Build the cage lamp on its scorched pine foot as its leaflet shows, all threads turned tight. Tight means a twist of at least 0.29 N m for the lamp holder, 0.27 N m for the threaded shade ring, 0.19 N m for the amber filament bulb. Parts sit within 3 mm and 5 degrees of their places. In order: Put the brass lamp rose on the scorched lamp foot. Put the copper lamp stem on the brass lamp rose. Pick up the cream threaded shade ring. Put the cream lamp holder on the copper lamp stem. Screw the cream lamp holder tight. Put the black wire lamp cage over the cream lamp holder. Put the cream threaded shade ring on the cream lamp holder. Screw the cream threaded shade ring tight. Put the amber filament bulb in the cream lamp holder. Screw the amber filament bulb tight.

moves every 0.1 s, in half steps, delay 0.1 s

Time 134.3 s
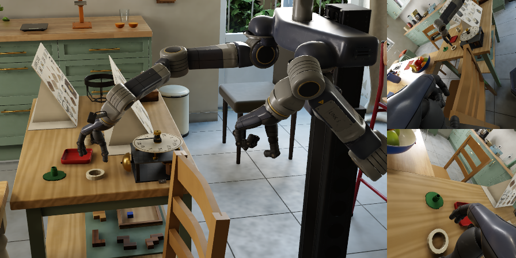C521 R424672636501600499419501558078t515500625i524593625m506593625r490540566l479539560e489606685 L539615524500600500579500438026t516482606i516424607m506457574r490460566l479461560e609616527

R501530506502508502500
R503510505
R504500503500500500500
hold
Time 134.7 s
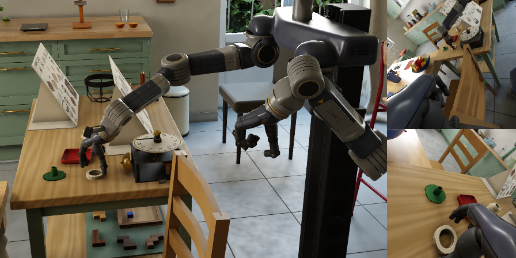C521 R424677637500600500422500562078t515500625i524593625m506593625r490540566l479539560e490608683 L539615524500600500579500438026t516482606i516424607m506457574r490460566l479461560e609616527

hold
hold
R501498504 L501498504
R501498506 L501498506
hold
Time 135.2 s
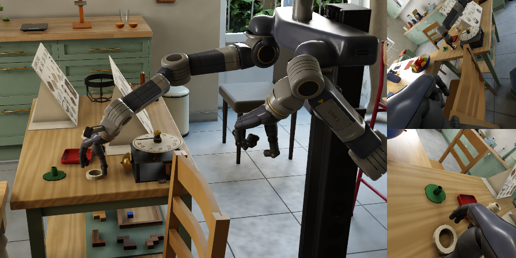C521 R424677637500600500422500562078t515500625i524593625m506593625r490540566l479539560e490608683 L539615524500600500579500438026t516482606i516424607m506457574r490460566l479461560e609616527

hold
hold
R503510507t500504500i500495500m500495500
R503522509
R503524509i500495500m500495500
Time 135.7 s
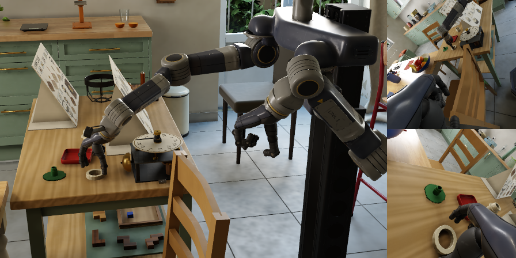C521 R424679638500600500422500562074t515502625i524591625m506591625r490540566l479539560e490609684 L539615525500600500579500438026t516482606i516424607m506457574r490460566l479461560e609616527

R503520507t500504500i500495500m500495500
Ri500495500m500495500
R502502502t500504500i500495500m500495500
Rt500504500i500495500m500495500
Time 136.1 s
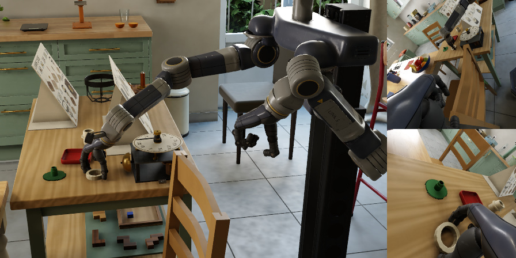C521 R424683638500600500422500562062t515507625i524584625m506584625r490540566l479539560e490611684 L539615525500600500579500438026t516482606i516424607m506457574r490460566l479461560e609616527

Rt500504500i500495500m500495500
Rt500504500i500495500m500495500
Rt500499500i500499500m500495500
Rt500507500i500497500m500497500l500500499
Rt501517498i499494499m500495498r500500497l500500497
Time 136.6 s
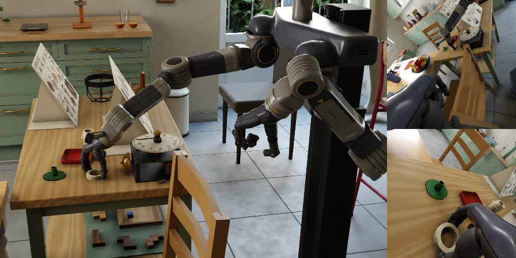C521 R424683638500600500422500562056t515508625i524579626m506579626r490540566l479539560e490611684 L539615525500600500579500438026t516482606i516424607m506457574r490460566l479461560e608616527

Rt502524497i499490499m500492498
R502496502m500491497r500500497l501500497
R502480502500498500500t501522497i499487498m500487497r500500497l501501498
R504458503500496500500i499486498l501501498
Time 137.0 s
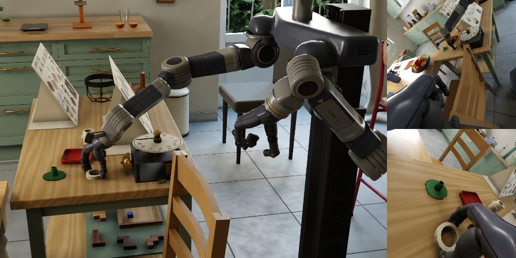C521 R424680638500600500421500561053t515511624i524579625m506579625r490540561l479540556e490610684 L539615525500600500579500438026t516482606i516424607m506457574r490460566l479461560e609616527

R506432503500492502500i499487498r500500497l500500498
R509412506500488502500e488454537
R519404509500486500500r500501497l500500498e488444538
R527404509500484498500e494446546
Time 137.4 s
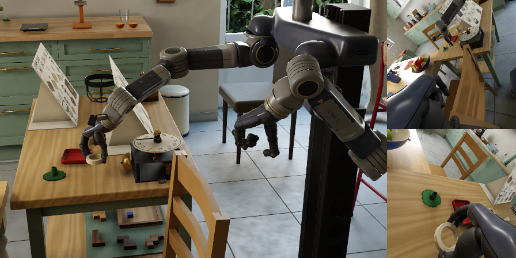C521 R426663639499600500416500555053t515511624i524579625m506579625r490540559l479540554e488600692 L539615525500600500579500438026t516482606i516424607m506457574r490460566l479461560e608616527

R535408510500480498500e496452550
R540412513500478498500r500501498l500501498e501454553
R552418517500476500500e505454556
R562424518500476500500
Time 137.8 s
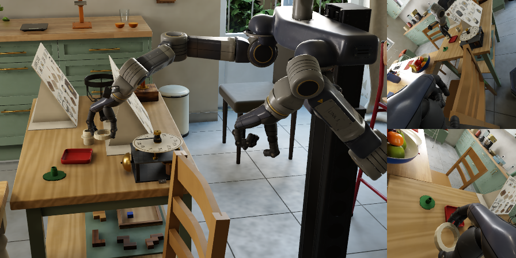C521 R435644641499600500409499540053t515511624i524579625m506579625r490542557l478541551e488589705 L539615525500600500579500438026t516482606i516424607m506457574r490460566l479461560e609616527

R572434520500476498500r500501499l500501499
R580444521500478498500
R587460525500480498500e515476553
R591474525498482498500e516482549
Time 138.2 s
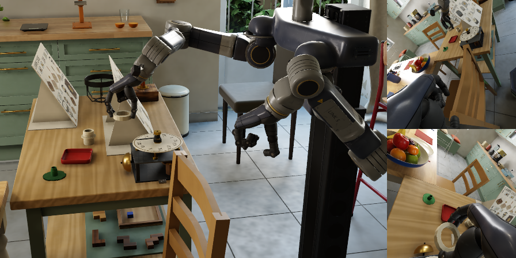C521 R455631646499600500403499522053t515511624i524579625m506579625r490542556l478542551e491583717 L539615525500600500579500438026t516482606i516424607m506457574r490460566l479461560e608616527

R589496525498486498500e514494539
R579514523500488498500e511504532
R552526515500492498500e505510517
R523530506
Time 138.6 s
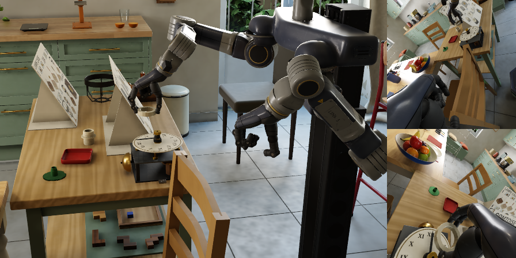C521 R468634650500600500401500515053t515511624i524579625m506579625r490542556l478542551e494583725 L539615525500600500579500438026t516482606i516424607m506457574r490460566l479461560e608616527

R508518501
hold
R502500502500498500500
hold
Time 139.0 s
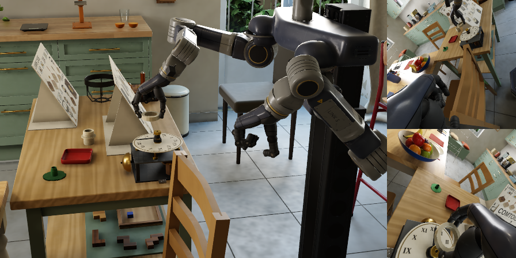C521 R469636650500600500401500514053t515511624i524579625m506579625r490542556l478542551e493584725 L539615525500600500579500438026t516482606i516424607m506457574r490460566l479461560e608616527

hold
hold
B500499496
B501499488
B502498479
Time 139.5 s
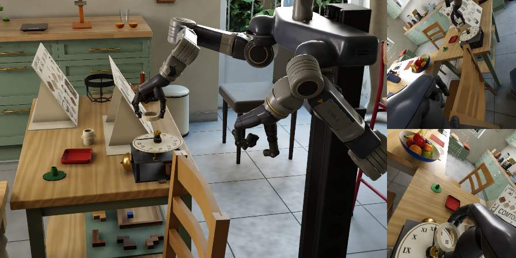C521 R469636652500600500401500516053t515511624i524579625m506579625r490542556l478542551e494584727 L537615526500600500578500437026t516482606i516424607m506457574r490460566l479461560e606616527

B503497471
B503495464
B503495457
B504494450
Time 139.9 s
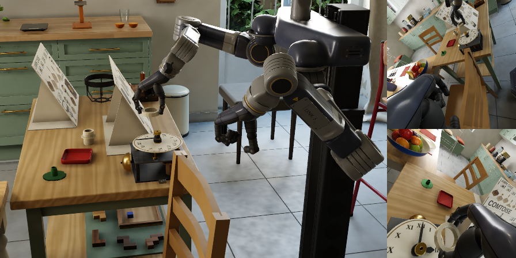C521 R468636667500600500404500526053t515511624i524579625m506579625r490542556l478542551e502584739 L522615534500600500570500429026t516482606i516424607m506457574r490460566l479461560e591616528

B505493443
B505493437
B506492432
B506491428
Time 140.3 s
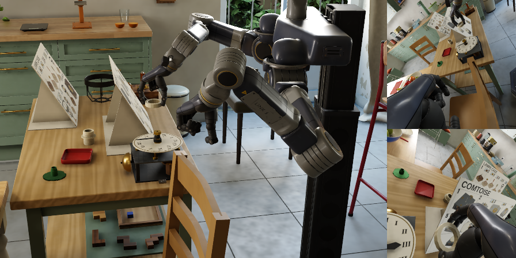C521 R470636690500600500409500542053t515511624i524579625m506579625r490542556l478542551e518584757 L501615550500600500558500418026t516482606i516424607m506457574r490460566l479461560e565616533

B506491425
B506491422
B506491420
B506491419
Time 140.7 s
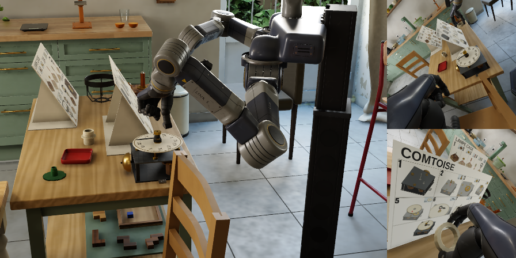C521 R482636725500600500424500564053t515511624i524579625m506579625r490542556l478542551e542584776 L474615582500600500534500406026t516482606i516424607m506457574r490460566l479461560e534616547

B507490420
B507490421
B506491422
B506491424
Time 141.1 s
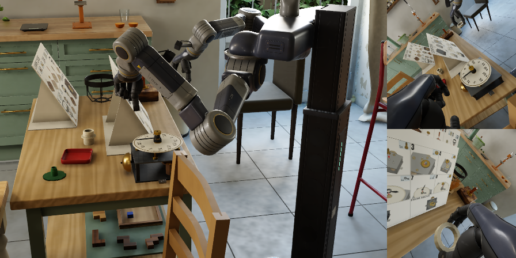C521 R497636751500600500439500579053t515511624i524579625m506579625r490542556l478542551e571584788 L459615612500600500513500401026t516482606i516424607m506457574r490460566l479461560e507616568

B506491428
B505492433
B505493438
B505494443
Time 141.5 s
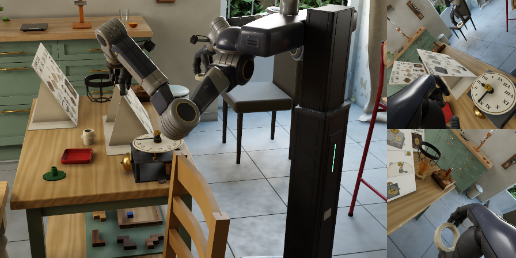C521 R519636772500600500458500591053t515511624i524579625m506579625r490542556l478542551e597584793 L451615645500600500491500400026t516482606i516424607m506457574r490460566l479461560e489616591

B504494450
B503495457
B503496464
B503497472
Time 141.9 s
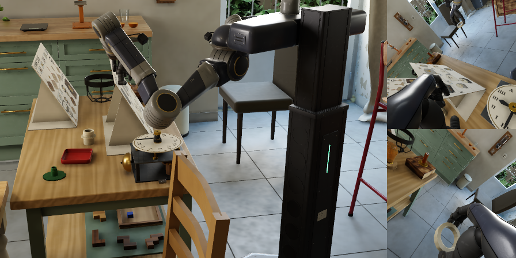C521 R537636785500600500473500596053t515511624i524579625m506579625r490542556l478542551e615584793 L450615670500600500475500403026t516482606i516424607m506457574r490460566l479461560e480616607

B502497480
B501499488
hold
hold
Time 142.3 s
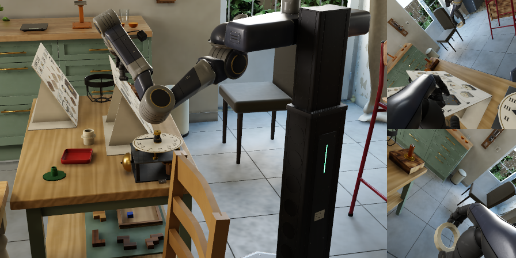C521 R542636788500600500477500597053t515511624i524579625m506579625r490542556l478542551e620584792 L450615677500600500471500404026t516482606i516424607m506457574r490460566l479461560e477616613

hold
hold
hold
Li500500501
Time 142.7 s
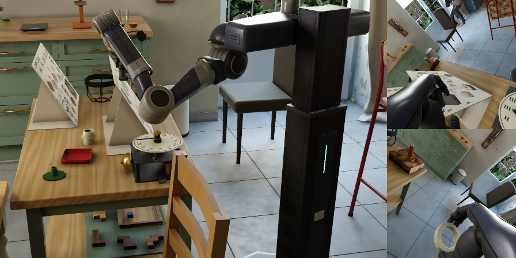C521 R541636787500600500477500597053t515511624i524579625m506579625r490542556l478542551e620584792 L450615676500600500471500404026t516482606i516424607m506457574r490460566l479461560e477616613

Lt501503506i500495508m500500507
Lt503511514i502485516m499494526
Lt500522516i505476515m499469545
Lt497526510i506478508m501444542
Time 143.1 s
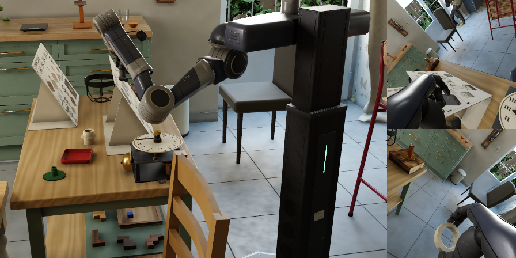C521 R541636787500600500477500597053t515511624i524579625m506579625r490542556l478542551e620584792 L450615677500600500471500404040t518489617i517412621m504455593r490460566l479461560e477616613

Lt498519503m503450524
Lt498509499i503496499m500469504
Lm500486499
Li501499500
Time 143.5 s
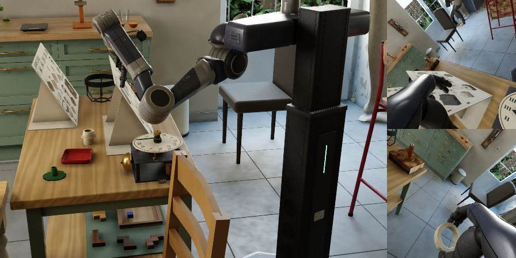C521 R541636787500600500477500597053t515511624i524579625m506579625r490542556l478542551e620584792 L450615677500600500471500404096t515512623i523395624m507399626r490460566l479461560e477616613

hold
hold
hold
L497478504t500489501i500506501m500506500e495472495
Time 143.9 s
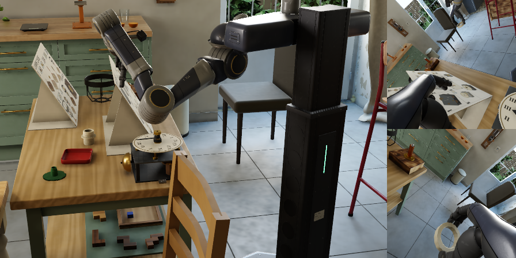C521 R541636787500600500477500597053t515511624i524579625m506579625r490542556l478542551e620584792 L450615677500600500471500404096t515512623i524394624m507394625r490460566l479461560e477616613

L488458510t500483501i500511501m500512500e487446496
L465450525t500485501i500513501m500512500e471434514
L442454543t500489500i500511500m500512500e460424532
L426474555t500497500m500507500e458436546
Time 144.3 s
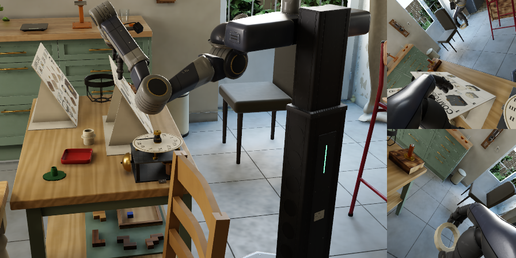C521 R542636787500600500477500597053t515511624i524579625m506579625r490542556l478542551e620584792 L444607681500600500471500404074t515496624i524407626m507406625r490460566l479461560e472601615

L421498558t500492500i500501500m500502500e458464560
L422522556t500498500i500502500m500503500e461486564
L426542553t500496500m500502500e467498562
L436560546t501490500i500506500m500506500r500500498l500500498e475512555
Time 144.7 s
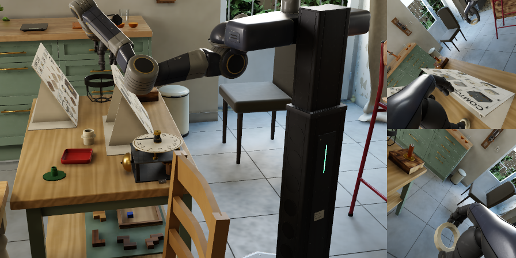C521 R541636787500600500477500597053t515511624i524579625m506579625r490542556l478542551e620584792 L424610695501600500471500404062t515490624i524412626m507413625r490460566l479461560e463596629

L444574541t500501500i500499500m500501500r501500500l500501500e482520546
L454586535i500502500m500502500r500500501
L461592528r500500501l500500501
L470598523
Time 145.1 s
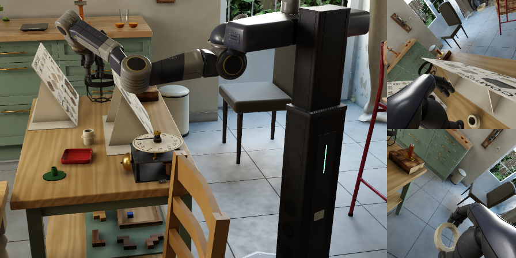C521 R541636787500600500477500597053t515511624i524579625m506579625r490542556l478542551e620584792 L413628703501600500471500404059t515490624i524415626m507415625r490460566l478461560e460602638

L477600518
L484600513
L488600508
L493598505
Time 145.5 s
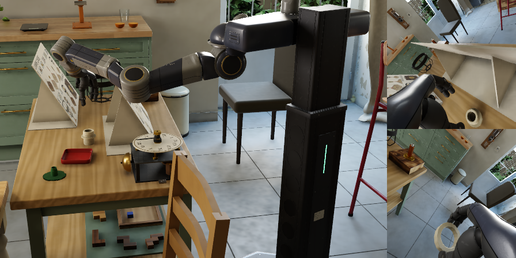C521 R541636787500600500477500597053t515511624i524579625m506579625r490542556l478542551e620584792 L408651706501600500471500404059t515490624i524416626m507416625r490460566l478461560e461613643

L497592504
L500572502e506526511
L502546500e503514507
L504520499
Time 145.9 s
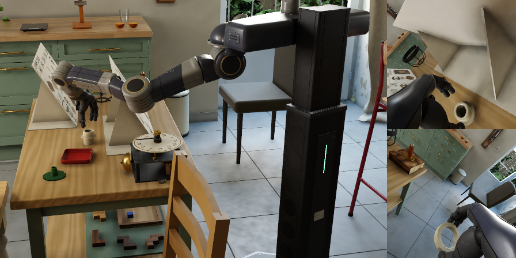C521 R541636787500600500477500597053t515511624i524579625m506579625r490542556l478542551e620584792 L407666707500600500471500404059t515490624i524416626m507416625r490460566l478461560e462619646

hold
hold
hold
L500512500t500495500i500504500m500504500
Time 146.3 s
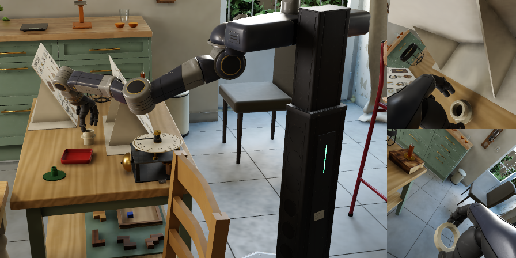C521 R541636787500600500477500597053t515511624i524579625m506579625r490542556l478542551e620584792 L407668707500600500471500404059t515490624i524416626m507416625r490460566l478461560e462620645

L498526502m500505500
L500530502t500495500i500505500m500505500
L502524500t500496500i500505500m500505500
L502512498t500496500i500505500m500505500
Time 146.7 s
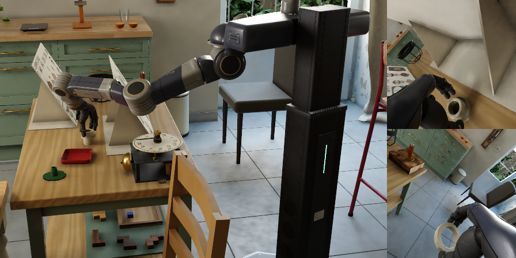C521 R541636787500600500477500597053t515511624i524579625m506579625r490542556l478542551e620584792 L406674707500600500471500404048t515485624i524421626m506422626r490460566l478461560e463622648

Lt500496500i500506500m500505500
Lt500496500i500506500m500505500
Lt500496500i500506500m500505500
Lt500496500i500506500m500500499
